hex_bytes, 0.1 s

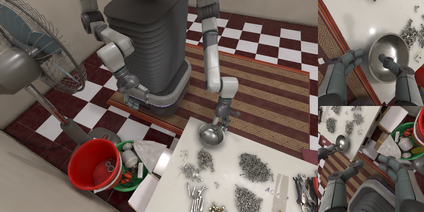R -112 571 436, 39 87 -30, -92 37 -15, 34, tips 0 -26 146, 12 25 147, -12 25 147. L 267 759 395, -6 87 -49, -80 -34 -50, 35, tips 0 27 146, 12 -25 146, -12 -26 147. Camera 788, -4 81 59, 100 6 0

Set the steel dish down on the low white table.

800800800800800800BC280080080080080080080080080080C80F798800800800B618008008008008008008007F2802
